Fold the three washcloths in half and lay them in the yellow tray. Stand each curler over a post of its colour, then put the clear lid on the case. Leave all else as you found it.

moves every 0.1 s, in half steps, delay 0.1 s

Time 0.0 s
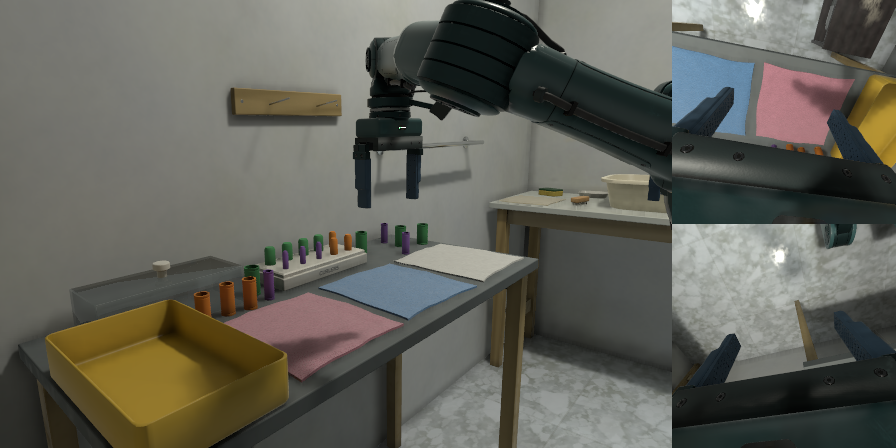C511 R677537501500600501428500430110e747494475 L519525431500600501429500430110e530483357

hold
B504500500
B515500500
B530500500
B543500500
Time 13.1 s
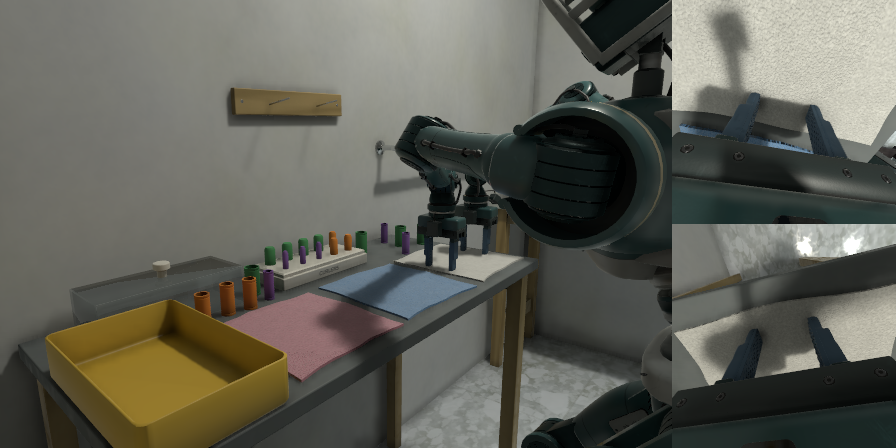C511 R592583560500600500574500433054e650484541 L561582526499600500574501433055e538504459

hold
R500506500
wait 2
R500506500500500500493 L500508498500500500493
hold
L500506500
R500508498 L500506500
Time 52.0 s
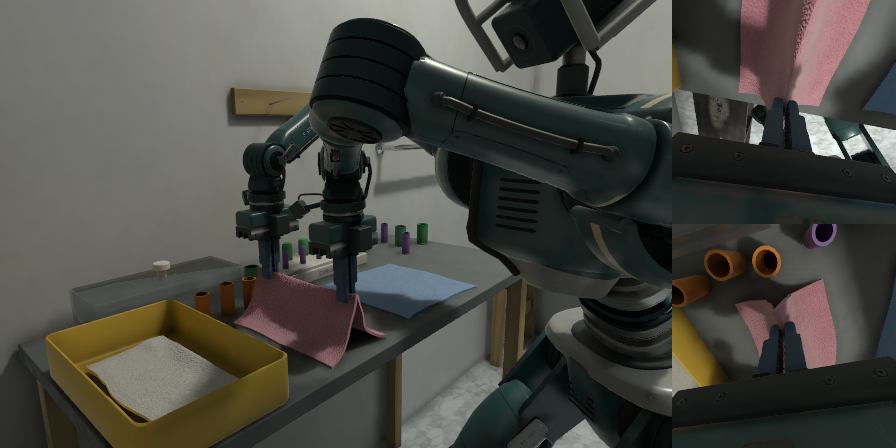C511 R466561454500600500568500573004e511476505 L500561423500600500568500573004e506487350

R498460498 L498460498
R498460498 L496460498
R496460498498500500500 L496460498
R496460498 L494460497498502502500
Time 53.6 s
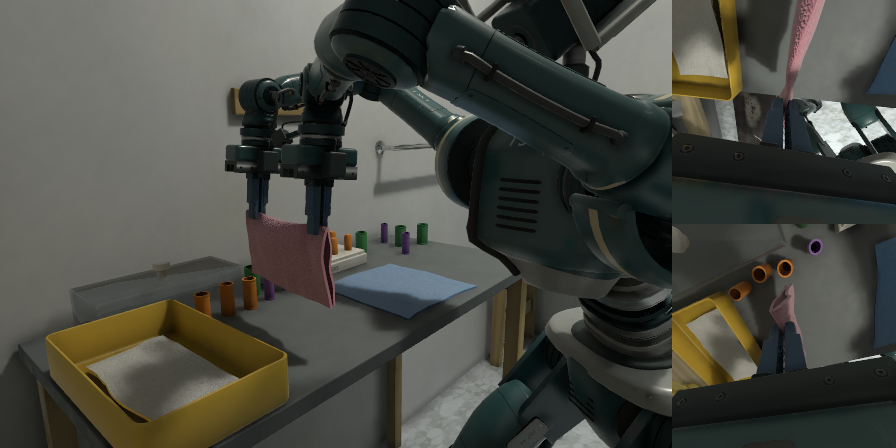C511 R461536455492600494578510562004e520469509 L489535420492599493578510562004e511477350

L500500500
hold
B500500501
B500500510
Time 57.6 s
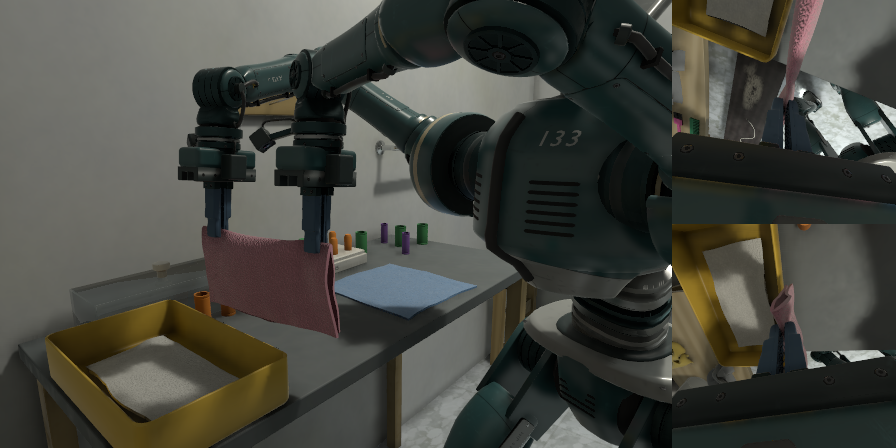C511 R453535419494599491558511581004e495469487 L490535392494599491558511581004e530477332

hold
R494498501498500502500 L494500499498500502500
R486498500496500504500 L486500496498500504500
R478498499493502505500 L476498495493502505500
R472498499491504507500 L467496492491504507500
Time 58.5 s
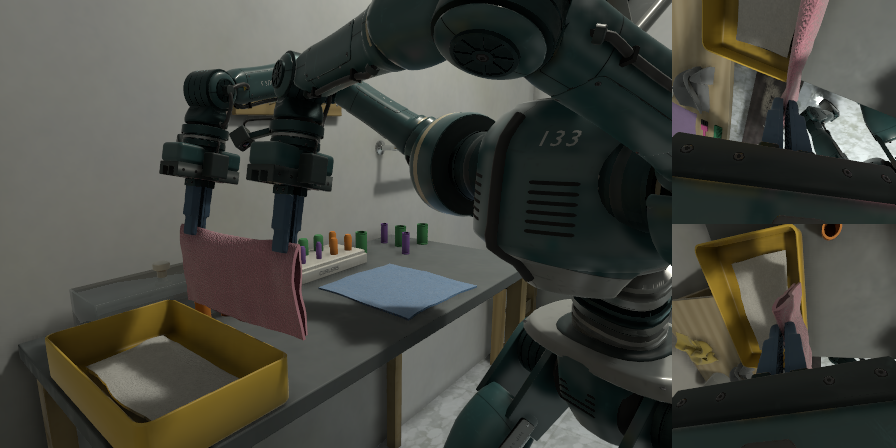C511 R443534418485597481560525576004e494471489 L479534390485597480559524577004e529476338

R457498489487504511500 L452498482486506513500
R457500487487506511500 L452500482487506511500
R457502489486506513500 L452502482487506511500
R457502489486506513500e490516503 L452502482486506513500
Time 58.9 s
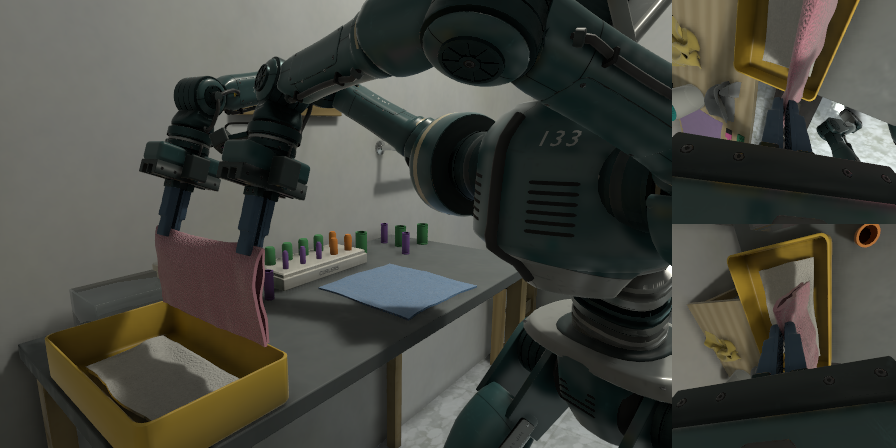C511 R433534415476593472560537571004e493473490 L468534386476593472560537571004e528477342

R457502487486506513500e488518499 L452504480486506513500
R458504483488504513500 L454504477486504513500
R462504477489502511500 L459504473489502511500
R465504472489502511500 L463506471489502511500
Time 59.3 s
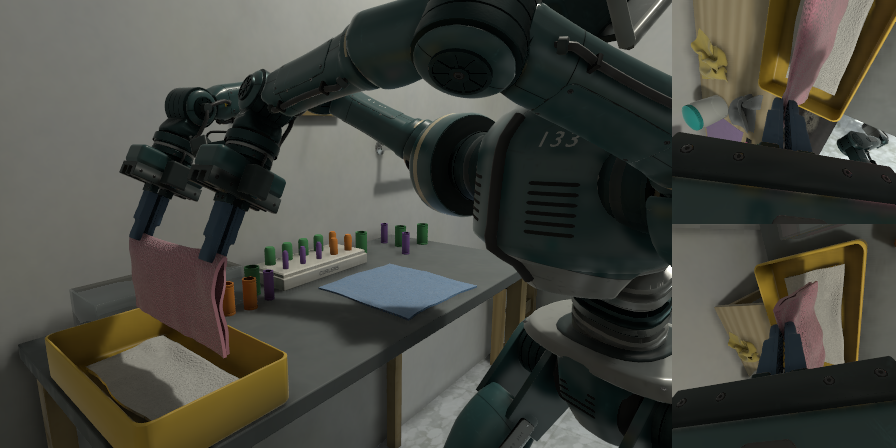C511 R424535412467587464559548565004e491476489 L458535381467587464558549565004e526479346

R465510470488500513500 L465510470489502511500
R466512468488500513500 L466512468489500511500
R468514468489500509500 L468514468491500511500
R469518468491500507500 L469518468491500509500
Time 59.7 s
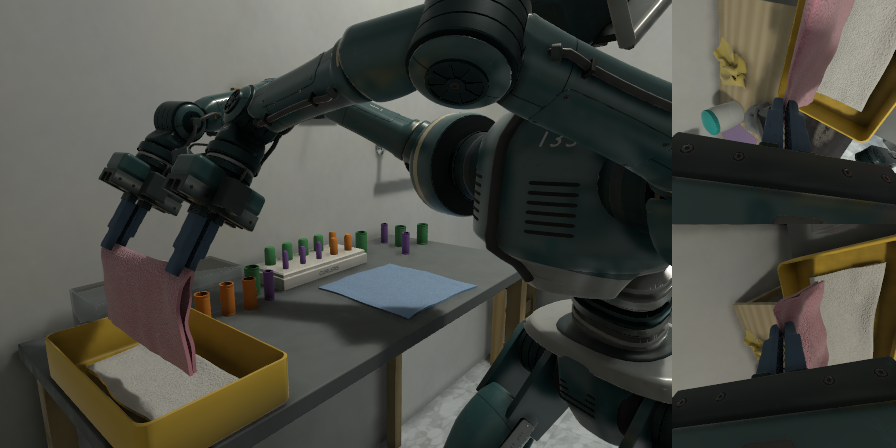C511 R416537405460581457555558560004e487478485 L450537374461581457555558560004e525481347

R471522470495500505500 L471522470
R475526475 L475526475
R480528480 L480528480
R484526484 L484526482
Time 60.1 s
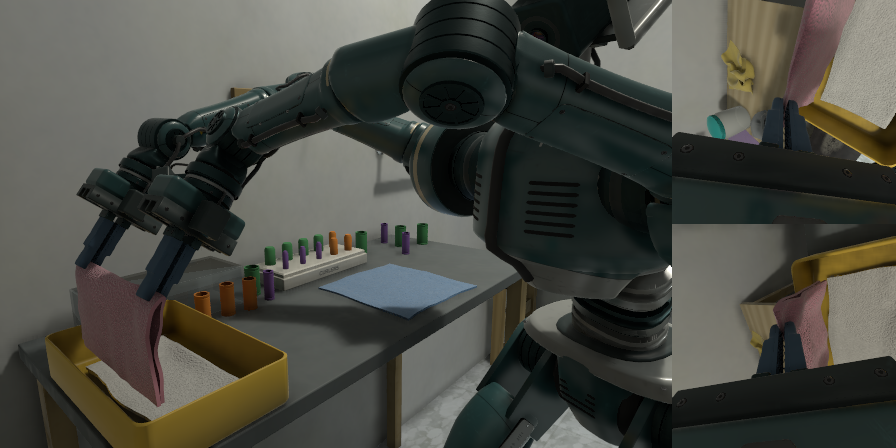C511 R410542399459579455553561558004e483482479 L444542368459579454553561558004e524485346

R489520489 L489522489
R493514493 L495516491
R498512498 L498512496
R500510500 L500510500
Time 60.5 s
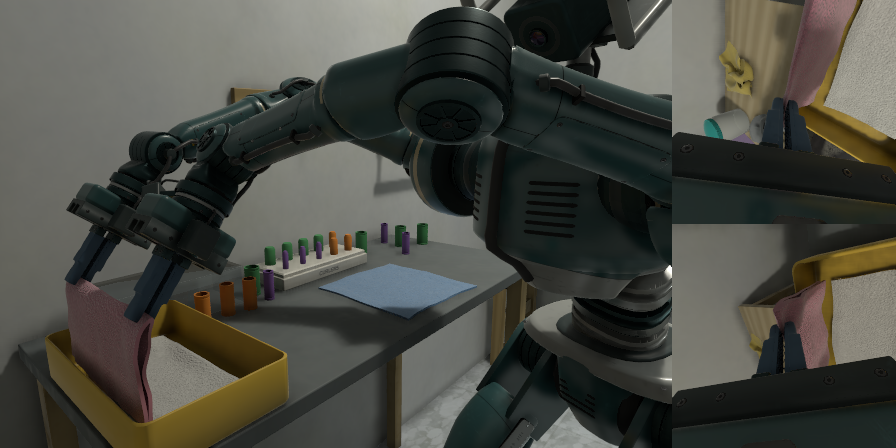C511 R408547397458579455553561558004e481485475 L442547366459579454553562558004e522488345

R502512502e496510504 L502512502
R504516502 L504516504
R505520507 L505518507
R509520509500500500500 L509520509
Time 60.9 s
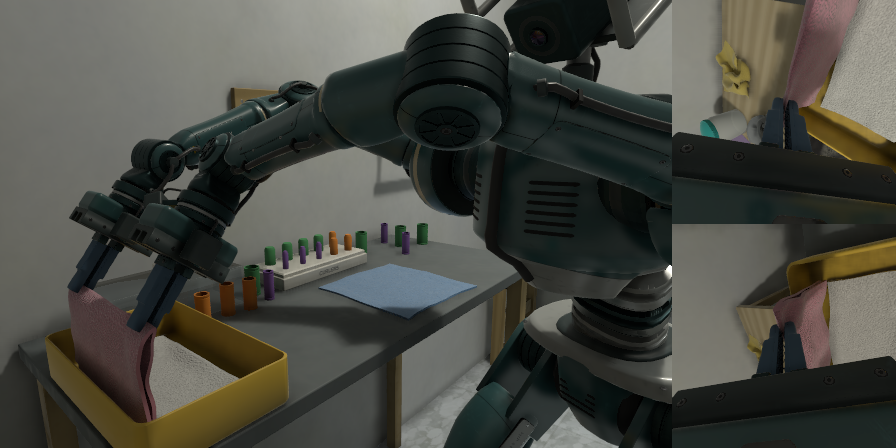C511 R409550398458579455553561558004e481486476 L442550367459579454553562558004e522490346

R513520514502500498500 L513520514502502498500
R512518516502500496500 L514520516504500496500
R514518518504500496500 L516518516504500496500
R516520518504500496500 L516518518505500495500
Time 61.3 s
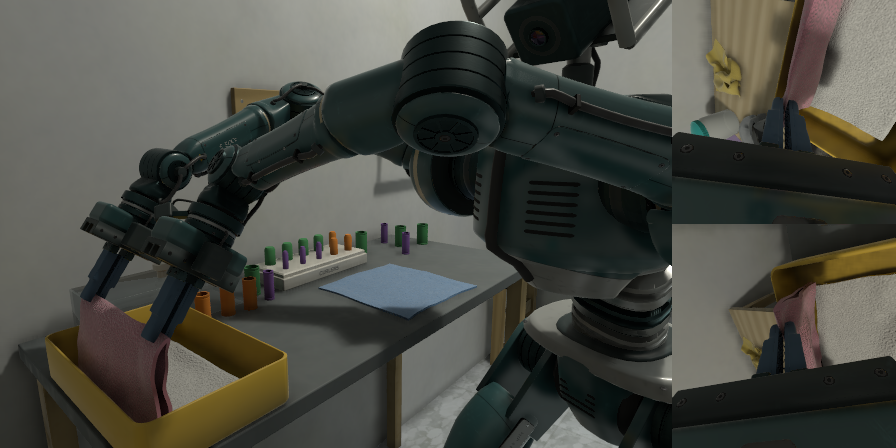C511 R411554400460580456554559559004e481486477 L445554369460580456554559560004e522491345

R516518516505500495500 L516516516505500495500
R516518516507500493500 L516518516505500495500
R516516516507500495500 L514518516507500495500
R514518518505500495500 L516518518507500495500
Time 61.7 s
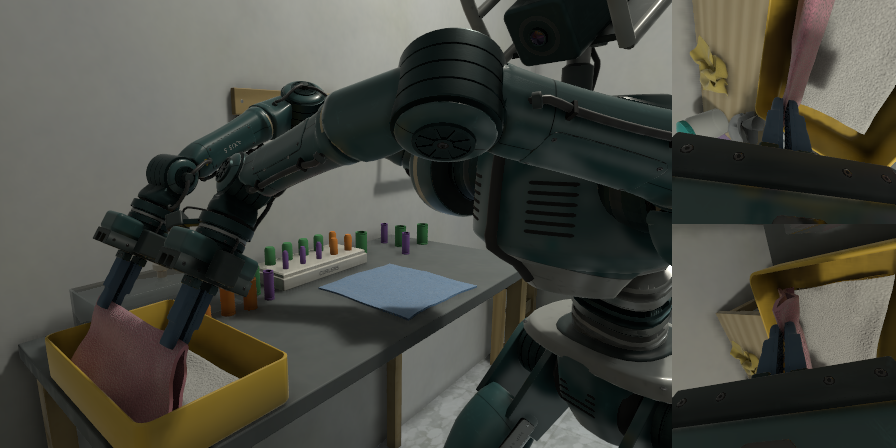C511 R415558404463584460557554562004e482486479 L449558373463584459556555562004e521492345

R514520518505500495500 L516518518507500495500
R514520516507500495500 L514520516505500495500
R514518514507500495500 L513520514505500495500
R514520514507500493500 L514520516507500493500
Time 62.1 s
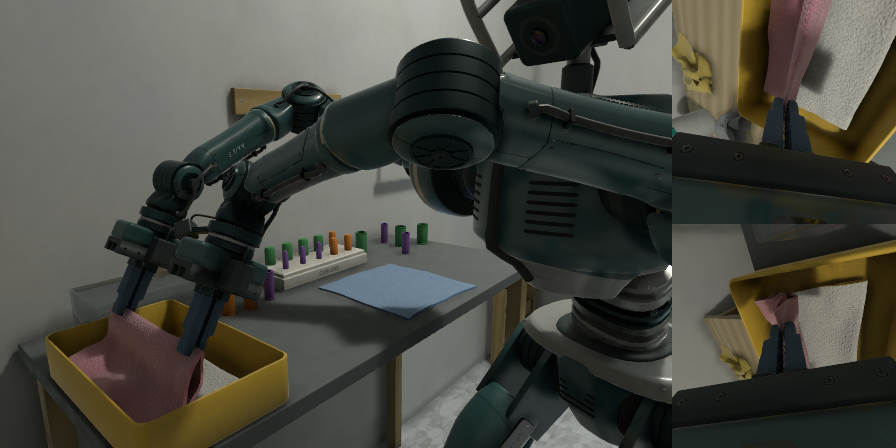C511 R418563408467587464559549564004e482486480 L452563377467587463559550564004e521494345

R514522516507500493500 L514520516509500493500
R512522516509500493500 L513522514509500493500
R513520514509500493500e496508500 L513522514507500493500
R513522514509500493500 L513522514507500493500
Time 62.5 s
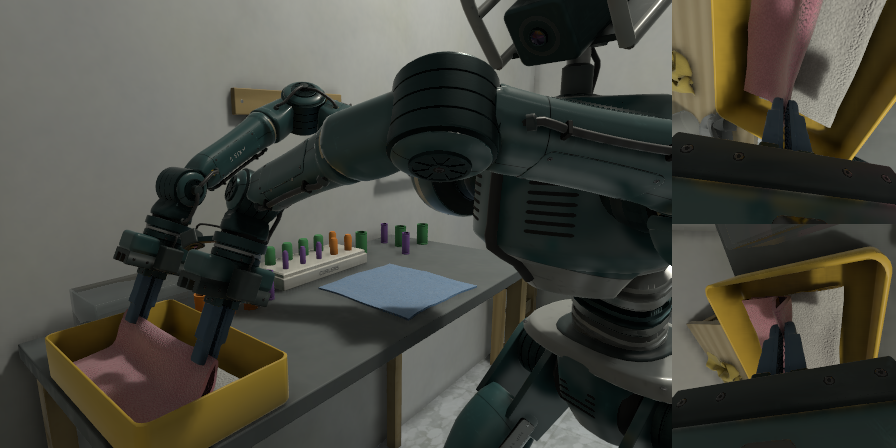C511 R421567411471590468561543567004e482486480 L455567380471590468561543567004e520496345

R513522514507500493500 L512522516509500493500
R513522514507500493500 L513520514509500493500
R513520514507500493500 L513520514507500493500
R513520514507500495500 L513520514507500495500
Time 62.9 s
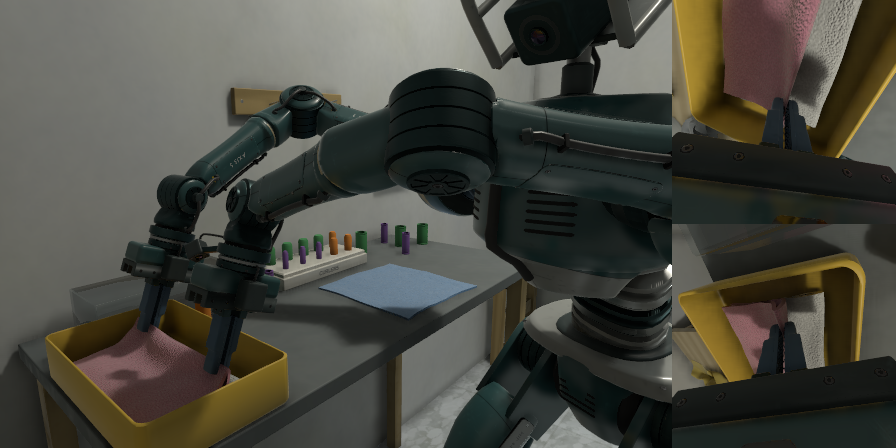C511 R424572414476594474563535569004e481488480 L458572383476594474563535569004e519500345

R511518511507500495500 L511516511507500495500
R509514509 L511514509
R507510509502500496500 L507510507502500496500
R505506507 L505506505
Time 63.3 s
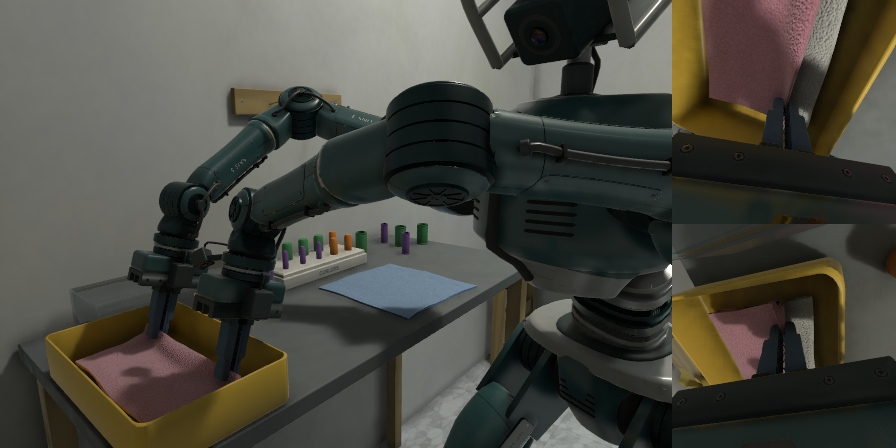C511 R426576416479595477564531570004e481489480 L460576385479595477564531570004e519502345

L502502502
R502502500502500500500
hold
R500500500
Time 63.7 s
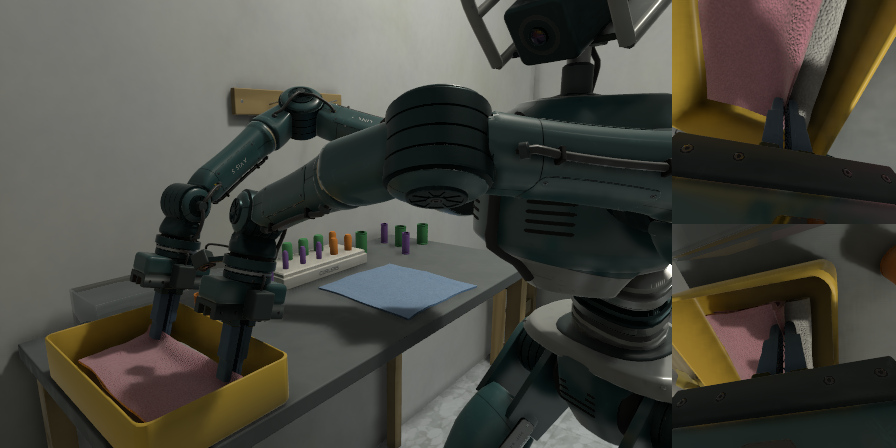C511 R426576417479595477564531570004e481488480 L460576386479595477564531570004e519502345

R500500500500500500518 L500502500500500500518
hold
hold
hold
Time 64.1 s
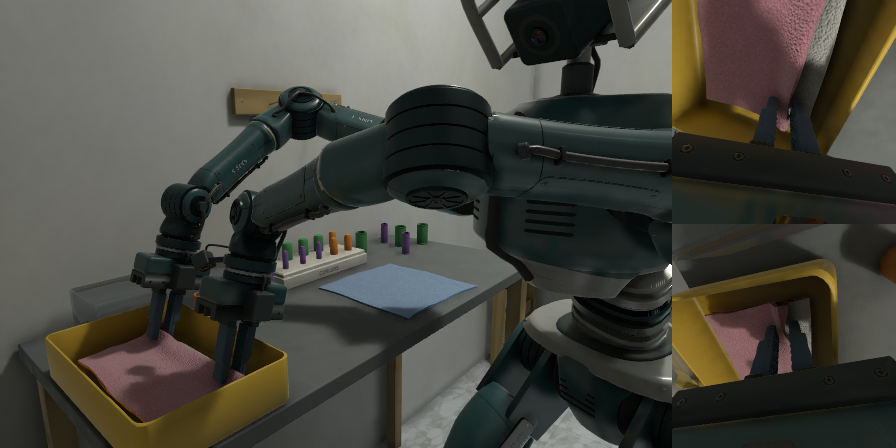C511 R426576417479595477564531570022e481488480 L460576386479595477564531570022e519502345

hold
hold
R498494500 L500494500502500500500
R498486500500502500500 L500486500
R500478500500502498500 L500478500502500498500
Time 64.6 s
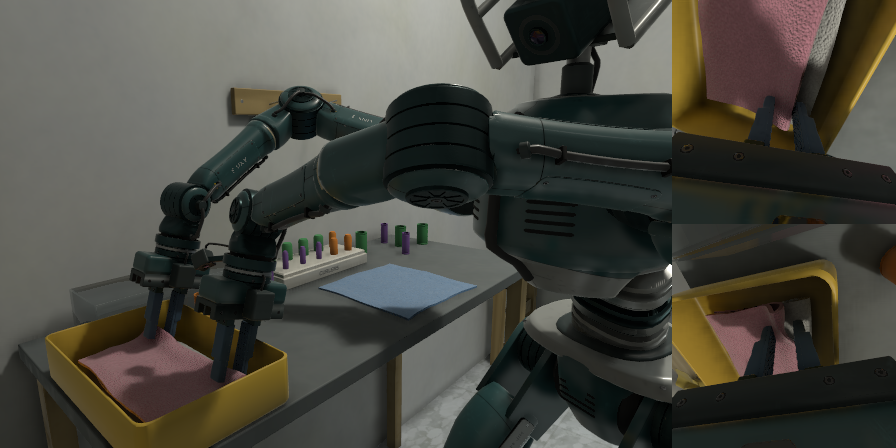C511 R426575417479595477564531570022e481488480 L460575386479595478564531570022e519501344

R502472502502500496500 L500472502502500498500
R500466502504500496500 L500466502504500496500
R502460502504500496500 L504460502505500495500
R504454502507500495500 L504454502507500495500
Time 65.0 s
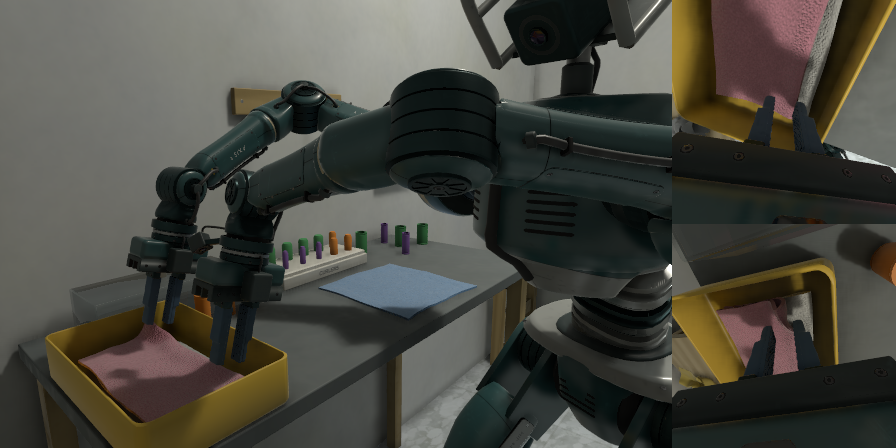C511 R426569417481596480565528571022e482486480 L460569386481596480565527571022e520499343

R505452505507500493500 L505452505507500495500
R509452507507500493500e508486503 L509452507507500493500
R515456510507500493533 L513456510509500493533
R517470512509502493500 L517470510507500493500e507480495
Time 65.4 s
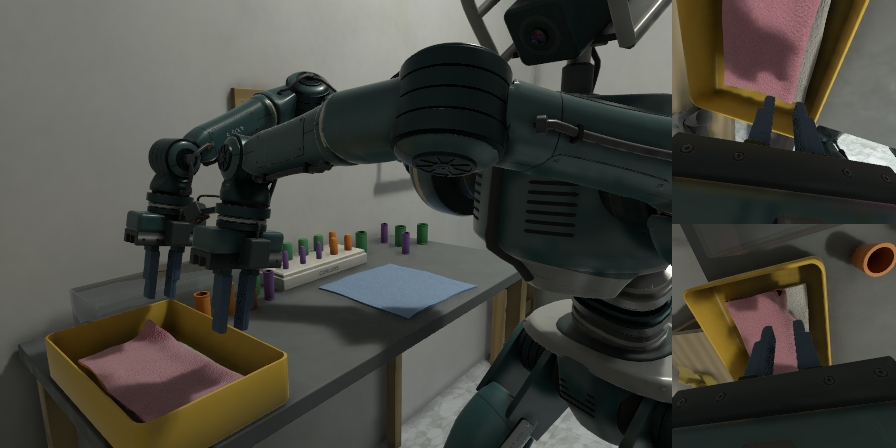C511 R429557419487598485566520572025e484481480 L463557388486598486566519572027e521494341

R519484512507502493500 L519484510505502493500
R522492515505504493500 L519492512505504495500
R526496517505506495500 L519496510507506495500
R532496518507510495500 L521496509507510495500
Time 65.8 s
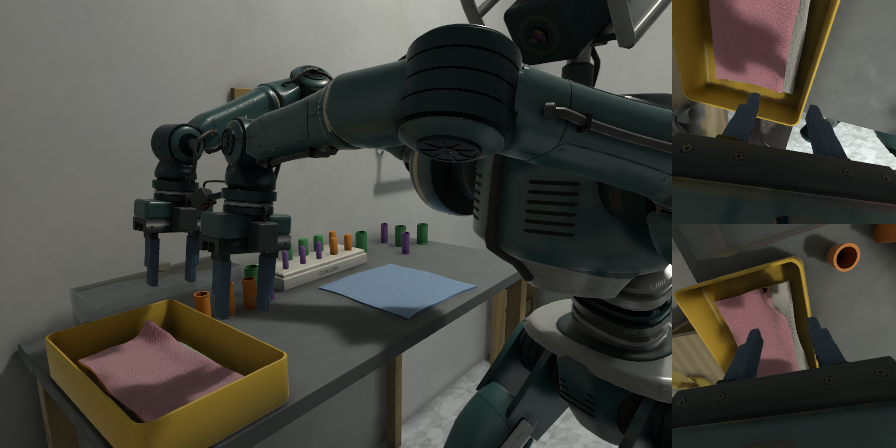C511 R433554421491599489569514571055e486479481 L466555390490599490569514571055e522492340

R538496521507512495500 L523496507505512495500
R542496523505514495500 L523496507505514495500
R546496523503518494500 L524496505505518495500
R550496524503520494500e521490529 L526498505505520495500
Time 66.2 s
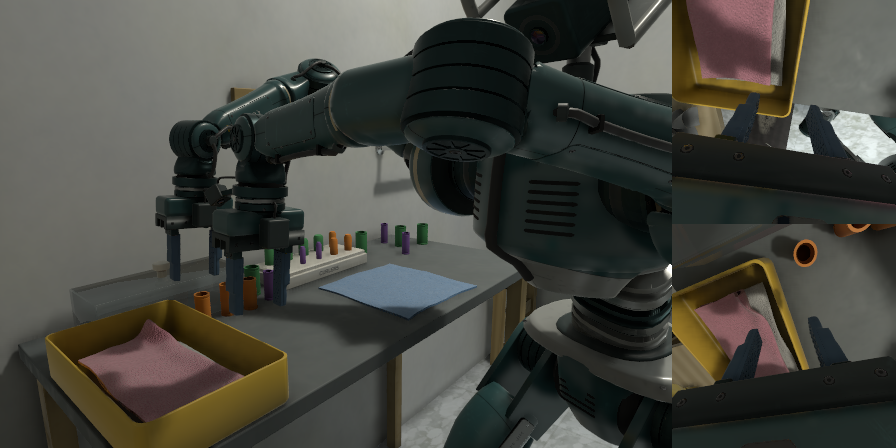C511 R441554426493600494576509564055e489475484 L471554391493600495576508565055e522492337

R554498524505522495500e523490531 L526498505502522496500
R559498527505524495500 L526498505502526496500
R565498528502528496500 L528496505503528494500
R569498526500530496500 L529498507503530494500
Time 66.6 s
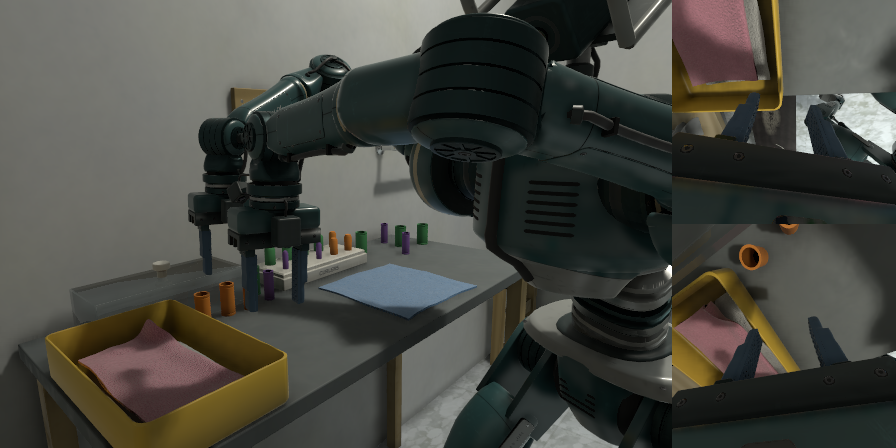C511 R454553432496600498587504550055e494472491 L477553392496600498587504550055e523492333

R573498527501532494500 L527500507502530496500
R577498527503532494500e536494538 L527500509502532496500
R578498525502532496500 L527498511500534498500
R570500520500530498500 L523498511500530498500
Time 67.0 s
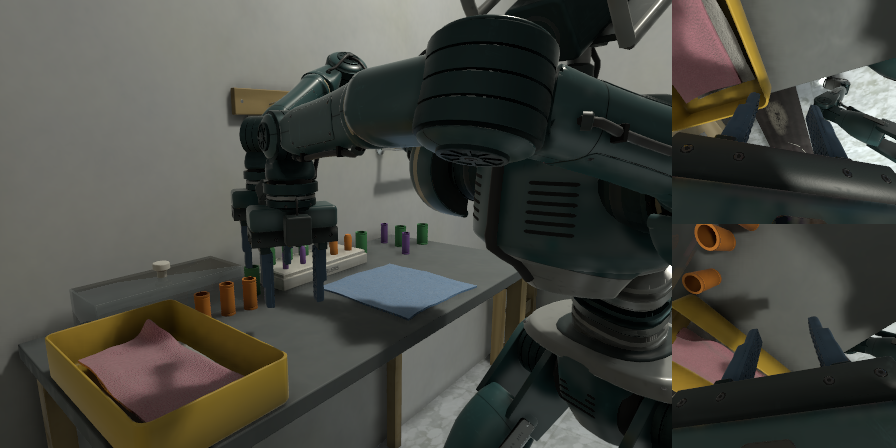C511 R470553438499600500596501527055e502470499 L483553394499600500596501527055e524492331

R558500517500526498500 L519500508500524498500
R543500511500518496500 L515500508500518498500
R531500508500512498500 L509500505500512500500
R516500504 L506500503500508500500
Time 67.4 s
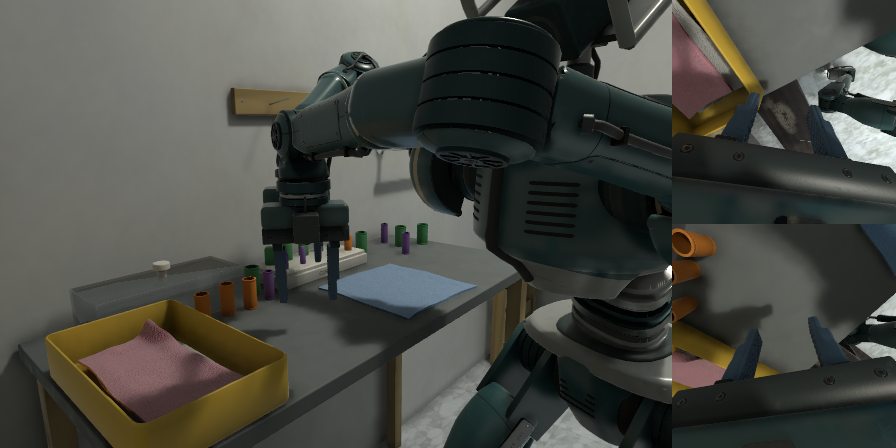C511 R483553442500600500600500509055e510469506 L487553396500600500600500510055e524493331

hold
R500500500500500498500
hold
B500500499
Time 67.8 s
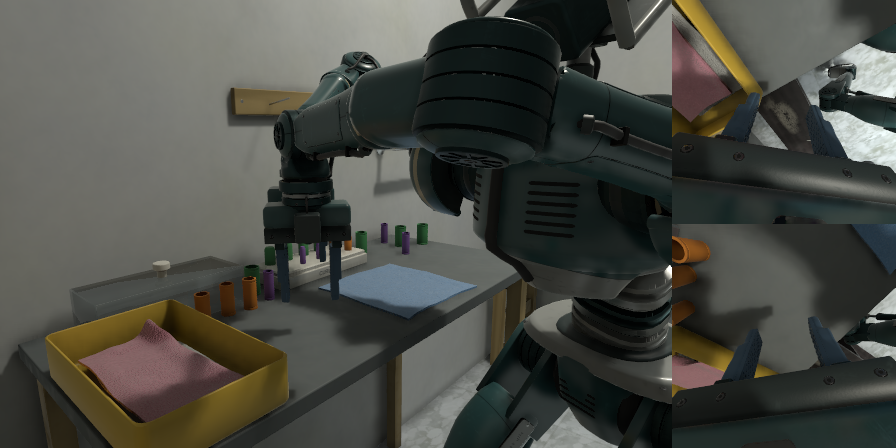C511 R483553442500600500600500508055e510469506 L488553396500600500600500508055e524493331

B500500494
B500500486
B500500475
B500500464
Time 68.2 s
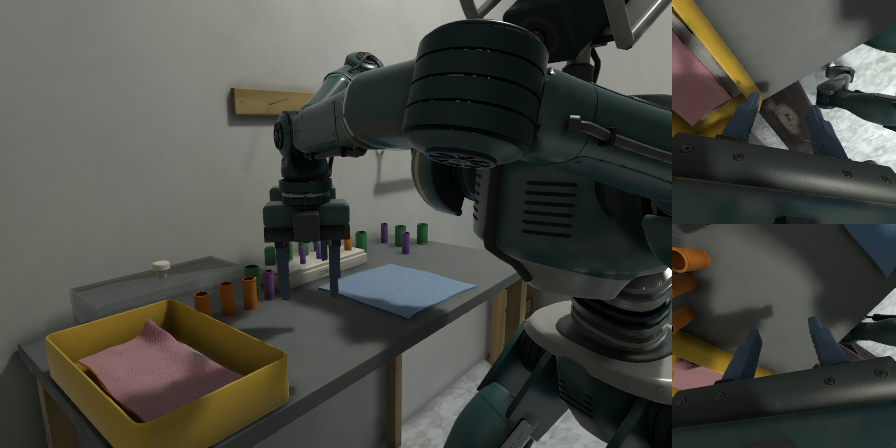C511 R484553445500600500600500506055e512469507 L487553399500600500600500505055e522493332

B500500455
B500500447
B500500440
B500500433
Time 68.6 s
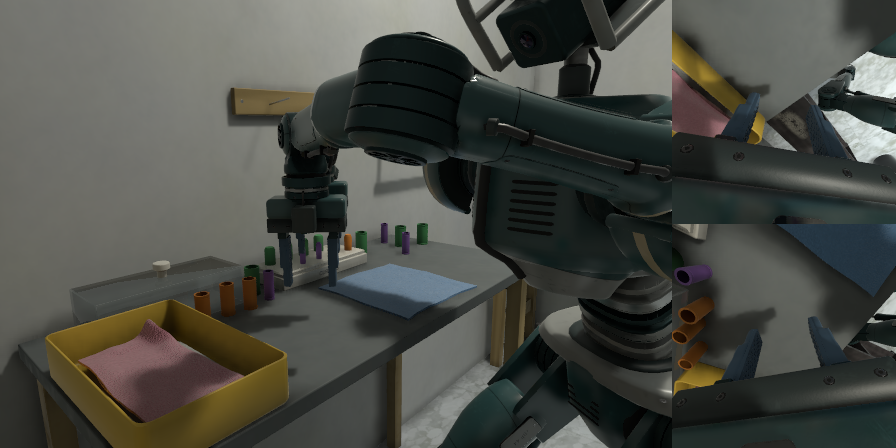C511 R491553459500600500600500491055e526469516 L487553414500600500600500490055e512493341

B500500429
B500500425
B500500423
B500500422
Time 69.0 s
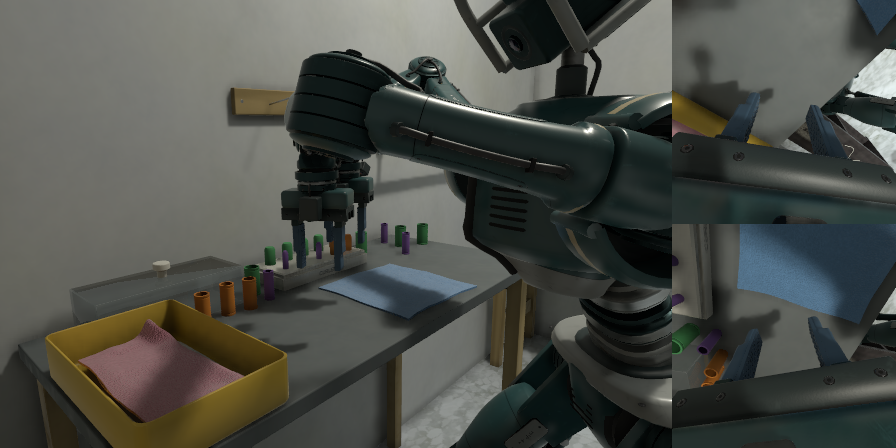C511 R504553479500600499595500469055e550469526 L490553435500600500595500469055e499493358

B500500422
B500500425
B500500429
L500500500 B500500434
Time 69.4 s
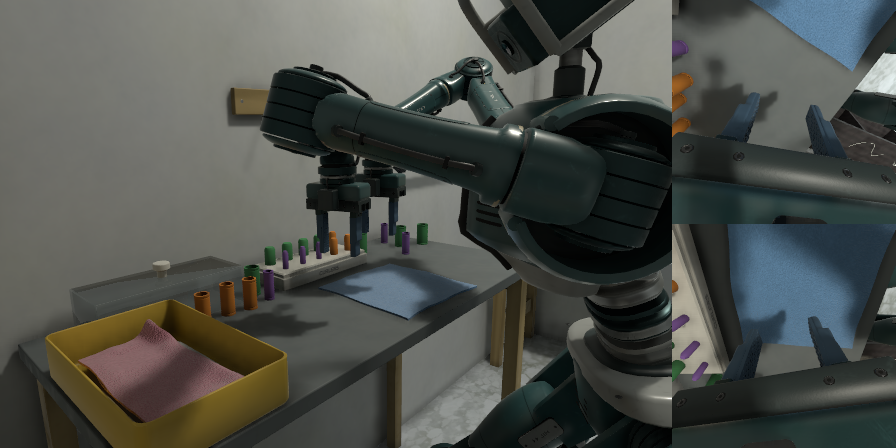C511 R523553496500600499585500448055e579469531 L499553457500600500585500447055e490493380

B500500440
B500500448
B500500456
B500500465
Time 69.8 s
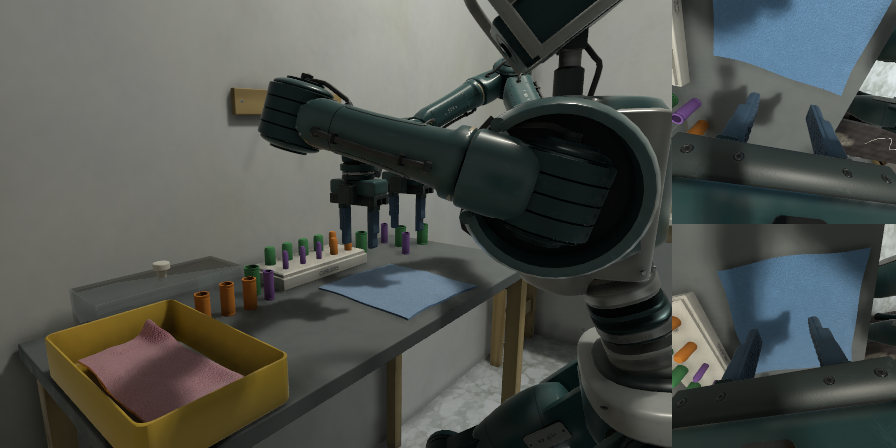C511 R540553506500600499574500432055e606469530 L510553473500600500573500432055e486493401

B500500475
B500500485
hold
hold
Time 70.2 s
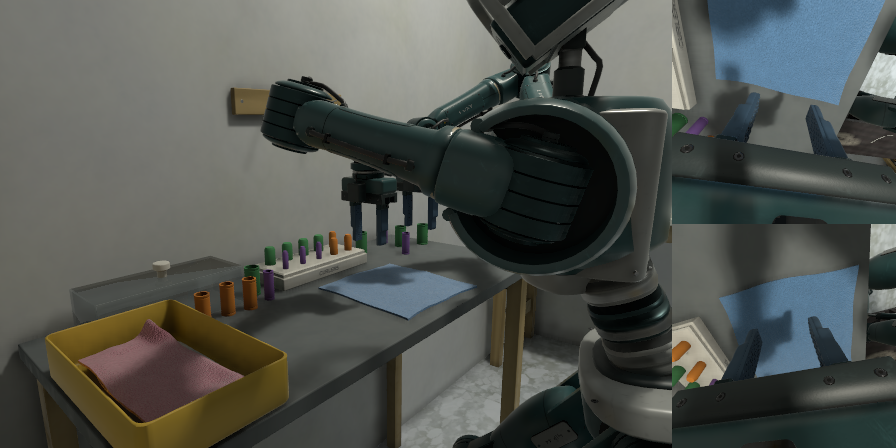C511 R546553509500600499570500428055e612469528 L513553476500600500570500428055e485493407

R500510500 L500510500 B500500500
R502524498 L500524500
R502538498 L500538500
R502548498 L500548500
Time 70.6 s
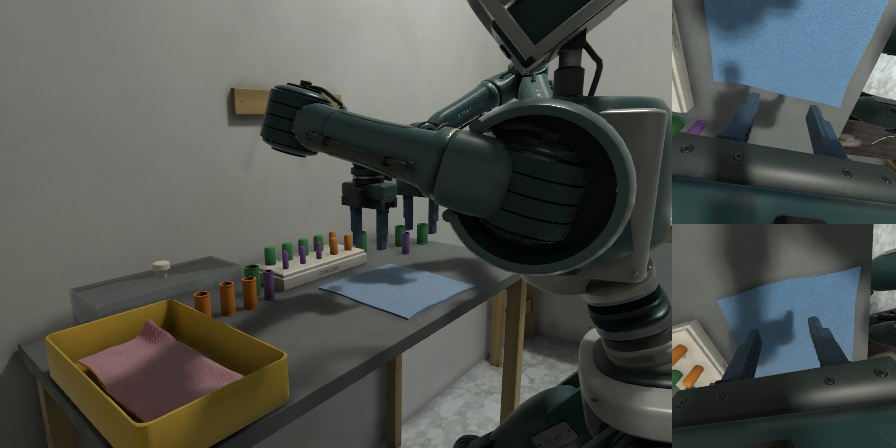C511 R546556508500600499570500429055e611469529 L513556476500600500570500428055e485494407

R502550498 L498550500
R502548498500502500500 L500546502500502500500
R502544498 L500544500
R502540498 L500540500
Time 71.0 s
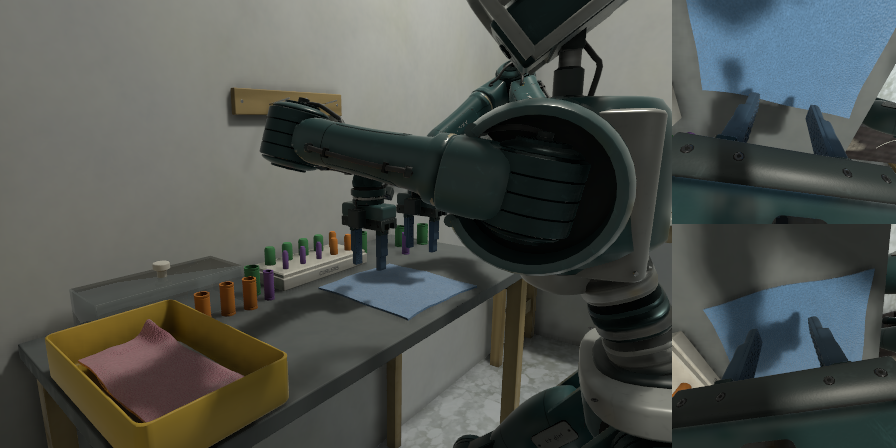C511 R546567508500600499569499428055e605470530 L513567477500600500569500428055e484499408

R502536498 L500536500
R502532498502500500500 L500534500
R502528498 L500530500
R500526498 L500526500
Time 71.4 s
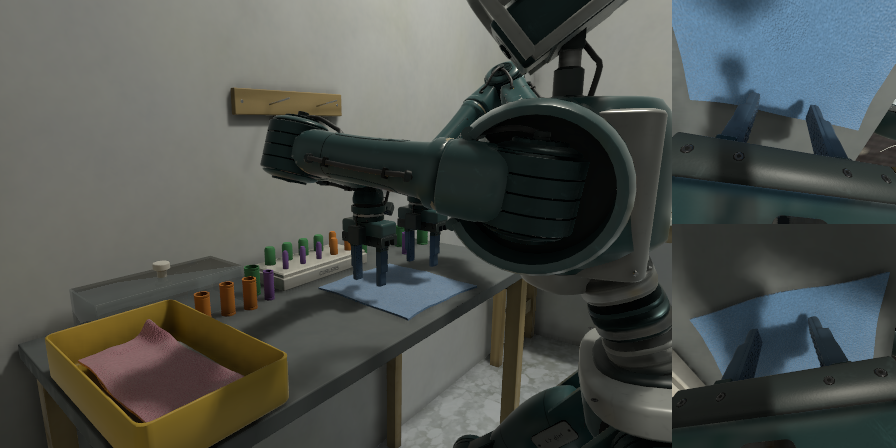C511 R547576507500600500569500428055e598472532 L513576477500600500569500428055e484505409

R500524500500502500500 L500522500
R500520500 L500520500500502500500
R500512500 L500514500
R500508500 L500508500
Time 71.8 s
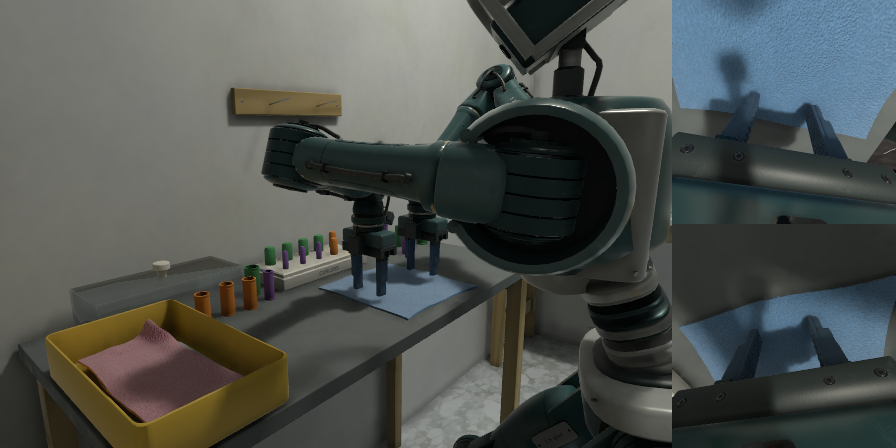C511 R547580507500600500569500427055e595474532 L513580477500600500568500427055e484507410

hold
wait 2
L500502500
R500504500 L500504500
R500506500 L500506500
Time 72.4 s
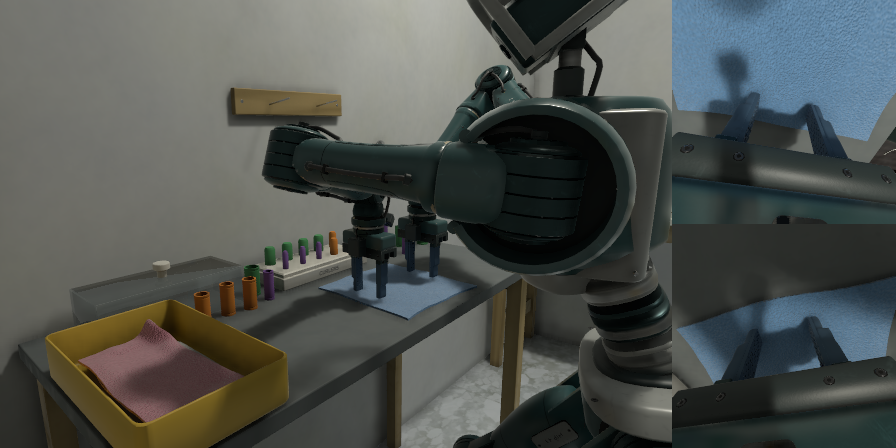C511 R547581507500600500569500427055e594474533 L513581477500600500568500427055e484507410

R500506500 L500506500
R500506500 L500506500
R500506500 L500506500
R500504500 L500506500
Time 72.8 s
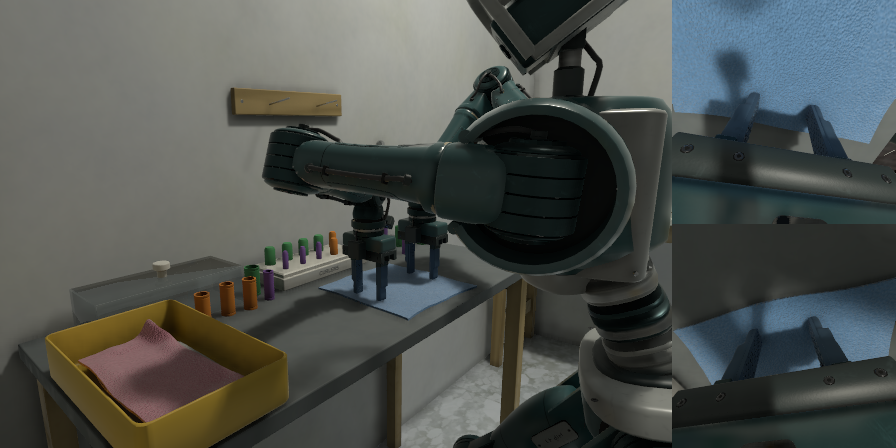C511 R547582507500600500569500427055e594475533 L513582477500600500568500427055e484508410

R502504500 L500506500
R502506500 L500506500
R500508500 L500506500
hold
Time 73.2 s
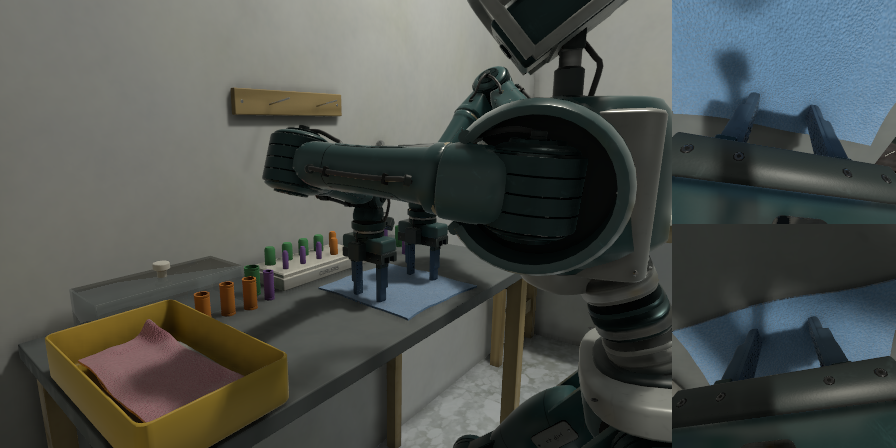C511 R547583507500600500569500427055e593475533 L513583477500600500568500427055e484508410

hold
hold
L500506500
hold
hold
R502506500500500500492 L500506500500500498492
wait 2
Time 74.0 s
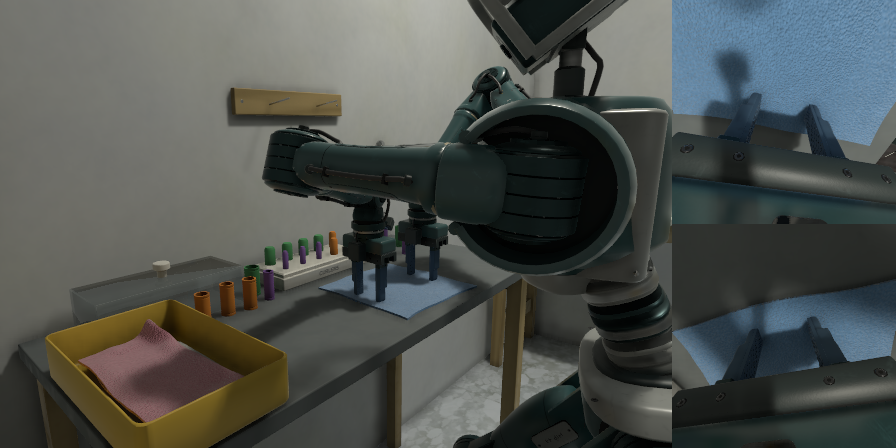C511 R547583507500600500569500427049e593475533 L513583477500600501568500427049e484508410

R500506502 L500506500498500500500
R500506502500500500495 L500506500498500500495
hold
hold
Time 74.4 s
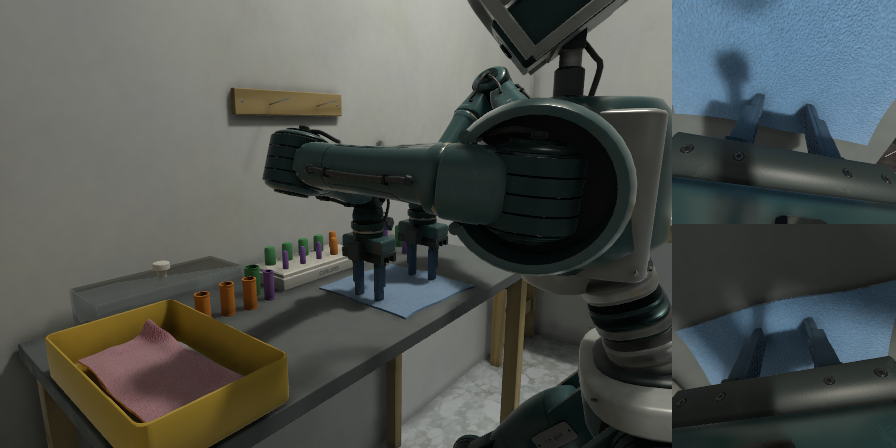C511 R547583507500600500569500427045e593475533 L512583477500600500568500427045e484509410

L500508498
R500506502500500500492 L500508498500500500493
L500506498
hold
R500500500 L500500502500500500500
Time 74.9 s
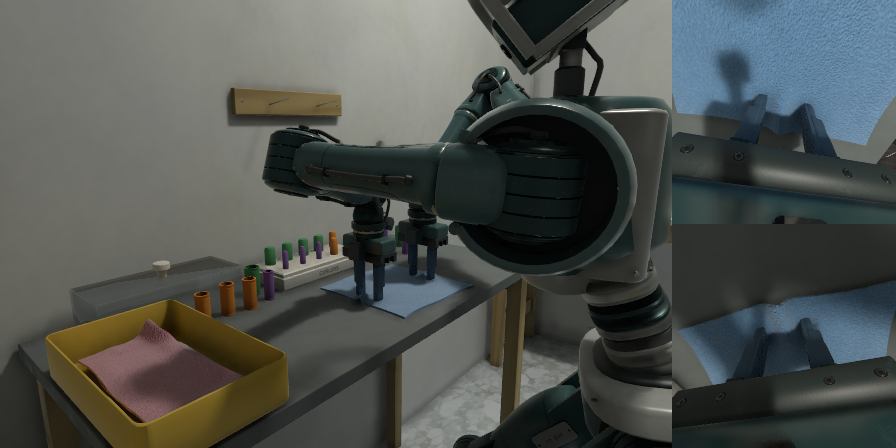C511 R547583507500600500569500427039e593475533 L513583477500600501568501427039e484508410

hold
L500502500
L500502500500500500503
hold
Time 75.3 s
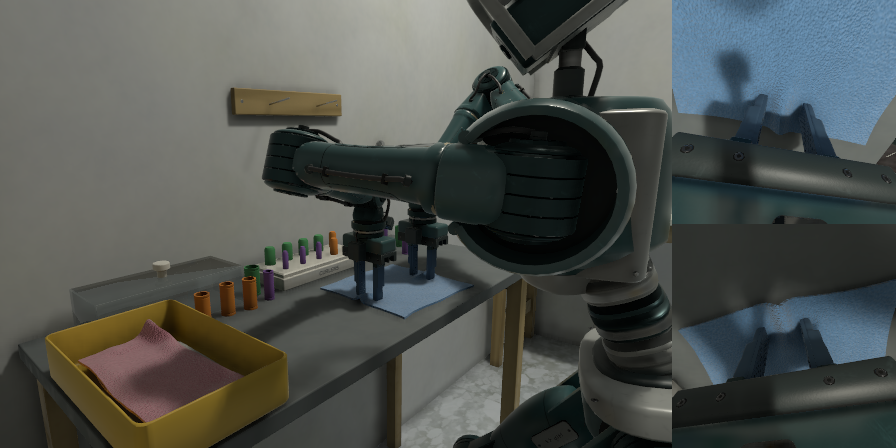C511 R547582507500600500569500427038e593475533 L512582477500600501568501427040e484508410

R500502502500500500493 L500502500500500500490
R500504502 L500504500500500500490
hold
hold
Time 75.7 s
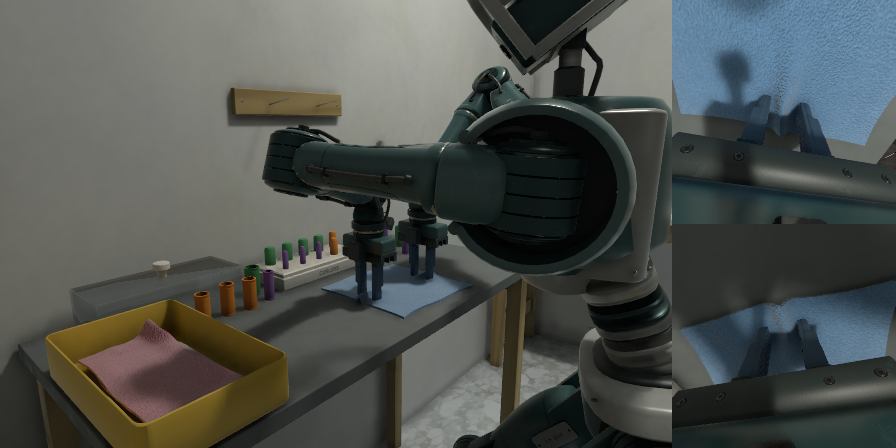C511 R547583507500600500569500427032e593475533 L513583477500600501568501427031e484508410

R500504500500500500494 L500504500500500500495
hold
L498506500500500500490
hold
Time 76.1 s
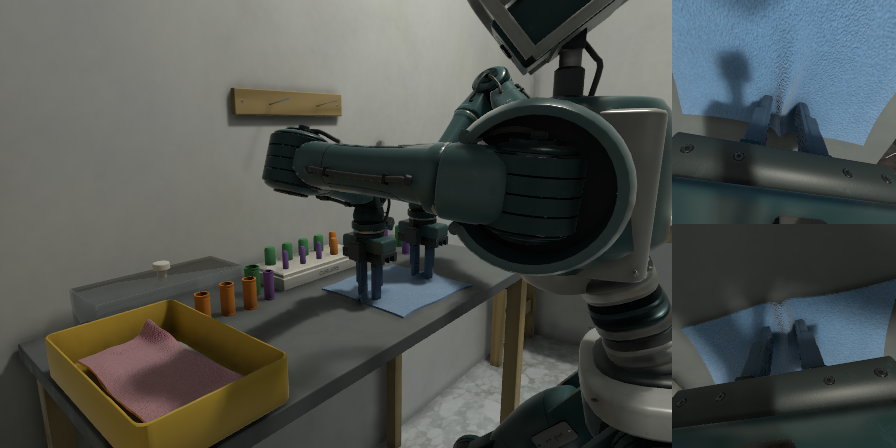C511 R547583507500600501569501427027e593475533 L513583477500600501568501427020e484508410

L498504500498500500508
R500506500
L500504500500500500500
R500504500
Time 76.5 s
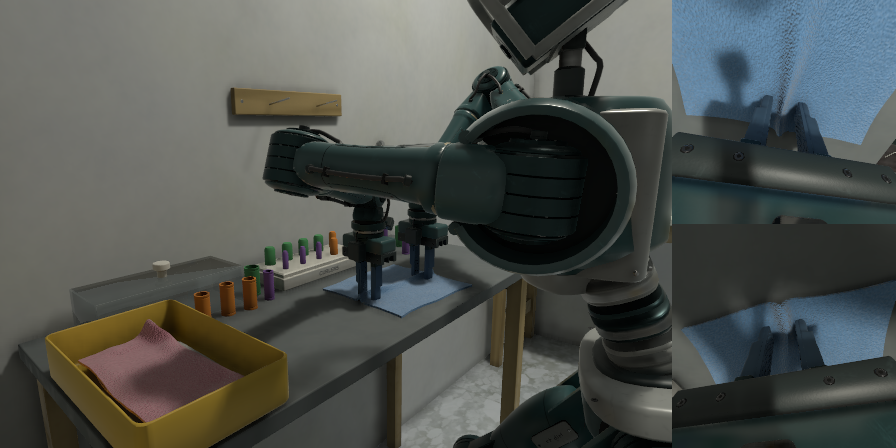C511 R547583507500600501569501427027e593475533 L512583477500600501568501427027e484508410

R500504500500500500494 L500504500500500500494
hold
L500504500500500500490
hold
